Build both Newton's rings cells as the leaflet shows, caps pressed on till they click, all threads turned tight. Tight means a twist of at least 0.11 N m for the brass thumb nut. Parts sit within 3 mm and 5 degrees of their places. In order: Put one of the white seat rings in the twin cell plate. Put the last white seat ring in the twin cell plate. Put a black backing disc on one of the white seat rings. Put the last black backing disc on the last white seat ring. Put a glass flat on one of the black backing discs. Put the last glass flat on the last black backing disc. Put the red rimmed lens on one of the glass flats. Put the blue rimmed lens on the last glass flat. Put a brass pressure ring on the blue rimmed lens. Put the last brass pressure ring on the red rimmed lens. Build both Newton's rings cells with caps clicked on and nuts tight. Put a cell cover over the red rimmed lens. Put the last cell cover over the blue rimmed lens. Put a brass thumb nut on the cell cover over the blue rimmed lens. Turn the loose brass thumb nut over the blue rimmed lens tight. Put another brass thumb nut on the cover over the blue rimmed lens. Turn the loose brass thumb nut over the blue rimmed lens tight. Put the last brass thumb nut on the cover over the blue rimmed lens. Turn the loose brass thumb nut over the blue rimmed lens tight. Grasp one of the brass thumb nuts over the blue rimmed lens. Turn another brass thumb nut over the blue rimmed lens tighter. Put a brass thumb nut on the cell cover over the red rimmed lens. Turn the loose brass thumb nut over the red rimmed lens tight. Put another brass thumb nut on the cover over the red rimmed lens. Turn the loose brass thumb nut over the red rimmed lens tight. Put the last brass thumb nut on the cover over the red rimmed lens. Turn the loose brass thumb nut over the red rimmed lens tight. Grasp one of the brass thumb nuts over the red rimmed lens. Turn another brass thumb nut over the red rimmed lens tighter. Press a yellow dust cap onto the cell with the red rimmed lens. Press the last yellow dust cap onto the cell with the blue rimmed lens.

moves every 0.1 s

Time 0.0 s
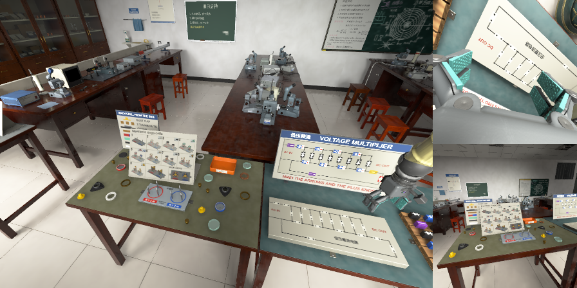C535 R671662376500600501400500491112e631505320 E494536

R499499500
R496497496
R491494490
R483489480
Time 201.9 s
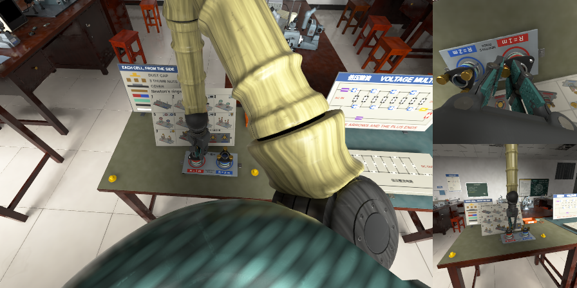C554 R484680377500600500415500553016e488502370 E462554

hold
R500503500
R500508500
R500509500
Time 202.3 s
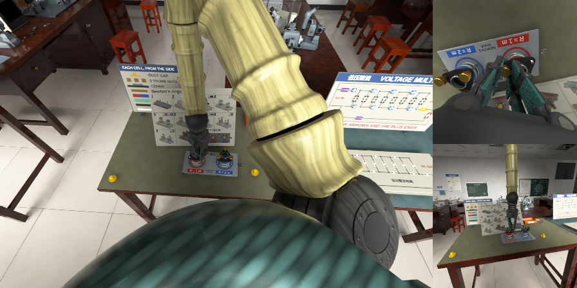C554 R483682377500600500415500553016e487504371 E462554

R500507500
R500503500
hold
hold
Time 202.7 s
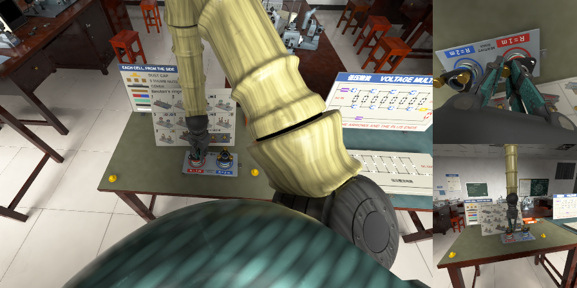C554 R483683377500600500415500553016e487505372 E462554

R500502500500500500510
R500502500500500500507
hold
hold
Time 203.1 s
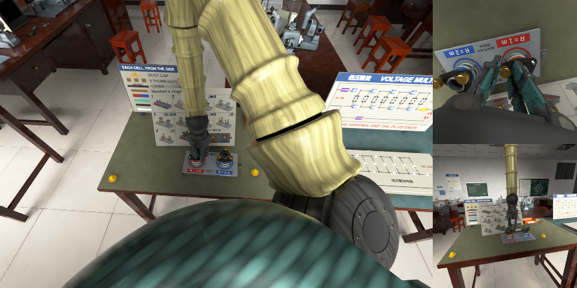C554 R484684377500600500415500553023e487506372 E462554

hold
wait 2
R492499491
R485499483
R492499485
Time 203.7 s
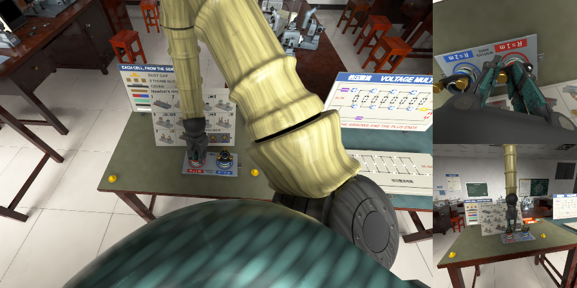C554 R480684373500600500416500554024e484506370 E462554

R503499492
R512499506
R516500518
R518500522
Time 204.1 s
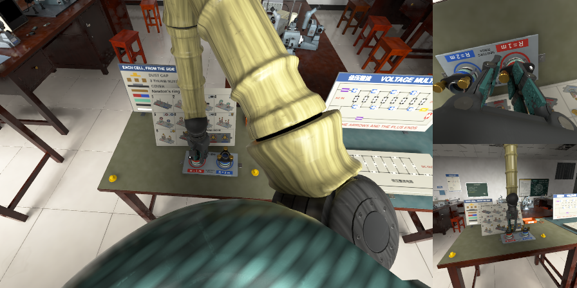C554 R484683375499600500415499553024e488505372 E462554

R516500521
R507500515
R497500508
R489500495
